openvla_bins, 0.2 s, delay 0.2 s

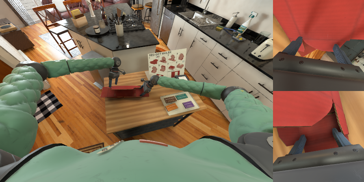R 45 6 926, -56 48 68, 0 -82 58, 81. L -220 -60 859, -21 90 38, -30 31 -90, 94. Base. Head -3 54. Camera 778, 0 -58 -82

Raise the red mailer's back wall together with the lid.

128 128 128 128 128 128 188 127 136 128 134 129 126 218 128 128 128 128 128
